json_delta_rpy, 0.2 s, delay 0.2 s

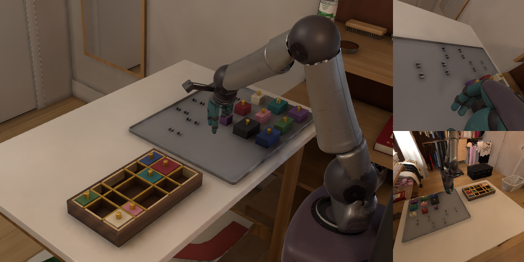R 498 -174 102, 0 0 -100, 52 -85 0, 27, tips 15 26 125, 24 68 126, 7 68 126, -10 41 66, -21 39 59. Base. Camera -55 990 880, 39 -75 -53, -87 -50 6

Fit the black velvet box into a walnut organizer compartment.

{"arm": {"position": {"x": -11.4, "y": -49.0, "z": -3.0}, "rotation": {"roll": 0.2, "pitch": 0.2, "yaw": -4.9}}}
